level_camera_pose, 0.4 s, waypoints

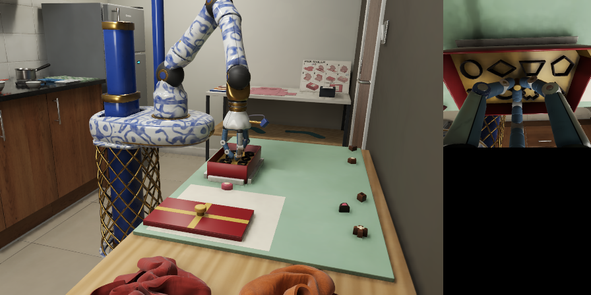R 54 362 1124, 0 100 -1, -75 -1 -67, 11, tips 0 -14 146, 12 6 147, -11 6 147. Base. Camera 424, 1 29 96, 100 -2 0
R514591531500600499425499433011t500500500i500500500m500500500 B500500500

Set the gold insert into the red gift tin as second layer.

R514591531500600499425499433030t500489500i509506500m490506500
